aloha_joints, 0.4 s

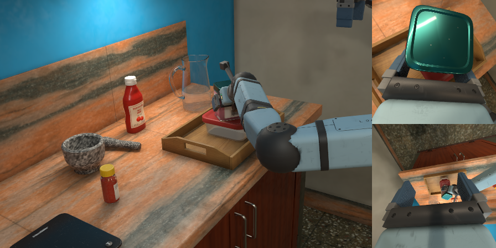R joints 107 12 -67 99 -67 112 -85, 432 12 418, 0 0 -100, 0 100 0, 94. L joints 81 29 -85 84 66 -40 -159, 775 72 135, 60 -51 -62, -65 -76 0, 92. Torso joints 203. Camera 127 1176 647, 55 -73 -41, -81 -58 -6
[1.420, 0.512, -1.482, 1.463, 1.150, -0.699, -2.772, 0.97, 1.876, 0.210, -1.169, 1.720, -1.177, 1.963, -1.491, 1.00, 0.203]

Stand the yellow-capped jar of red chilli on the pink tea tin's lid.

[1.431, 0.547, -1.475, 1.513, 1.150, -0.716, -2.757, 1.00, 1.877, 0.209, -1.169, 1.720, -1.177, 1.963, -1.489, 1.00, 0.203]
